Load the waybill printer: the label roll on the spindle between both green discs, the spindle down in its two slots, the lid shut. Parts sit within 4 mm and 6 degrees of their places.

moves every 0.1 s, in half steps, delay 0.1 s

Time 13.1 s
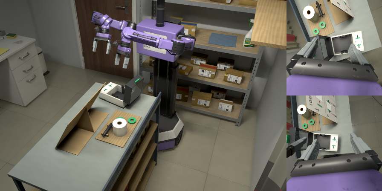C537 R425710656482582445405501532094e405688761 L461721629477588459440520577094e554684629

B500500535
L503498500 B500500540
B500500546
B500500551
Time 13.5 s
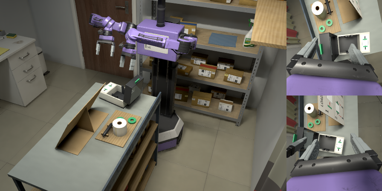C537 R433710645488582444403501522094e403688748 L472721622482588457433520571094e564684632

L502500499 B500500556
B500500560
R502500499 L502500499 B500500565
B500500569
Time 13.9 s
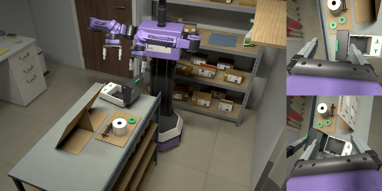C537 R449710630497582443400501507094e403688727 L491721613488588455422520560094e581684637

B500500573
B500500576
L503500501 B500500579
R502498501 B500500582
